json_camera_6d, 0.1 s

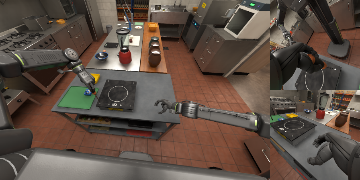R 152 124 600, -52 59 62, -15 -78 61, 44, tips 12 11 104, 20 67 105, 5 68 105, -8 34 55, -18 33 50. L -283 -10 573, 0 62 78, -77 -50 39, 24, tips 14 -19 104, 21 -55 105, 5 -58 105, -9 -36 47, -18 -35 43. Base. Head 6 51. Camera 720, 0 -62 -78
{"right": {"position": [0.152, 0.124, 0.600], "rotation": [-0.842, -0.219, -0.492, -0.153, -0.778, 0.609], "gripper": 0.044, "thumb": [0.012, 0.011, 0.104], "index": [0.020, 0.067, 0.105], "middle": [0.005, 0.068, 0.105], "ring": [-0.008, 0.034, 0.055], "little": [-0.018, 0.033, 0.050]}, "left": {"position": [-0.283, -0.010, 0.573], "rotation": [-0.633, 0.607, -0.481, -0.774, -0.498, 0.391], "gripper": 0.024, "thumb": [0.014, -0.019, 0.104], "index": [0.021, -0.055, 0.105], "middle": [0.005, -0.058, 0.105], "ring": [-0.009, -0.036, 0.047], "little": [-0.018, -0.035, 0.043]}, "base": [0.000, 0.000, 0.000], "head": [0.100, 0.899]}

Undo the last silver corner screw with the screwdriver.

{"right": {"position": [0.152, 0.124, 0.600], "rotation": [-0.842, -0.220, -0.493, -0.153, -0.778, 0.609], "gripper": 0.044, "thumb": [0.012, 0.011, 0.104], "index": [0.020, 0.068, 0.105], "middle": [0.005, 0.067, 0.105], "ring": [-0.008, 0.034, 0.055], "little": [-0.018, 0.033, 0.050]}, "left": {"position": [-0.282, -0.010, 0.572], "rotation": [-0.633, 0.607, -0.481, -0.774, -0.498, 0.390], "gripper": 0.009, "thumb": [0.014, -0.039, 0.098], "index": [0.019, -0.048, 0.103], "middle": [0.006, -0.047, 0.101], "ring": [-0.009, -0.035, 0.047], "little": [-0.018, -0.035, 0.043]}, "base": [0.000, 0.000, 0.000], "head": [0.100, 0.899]}
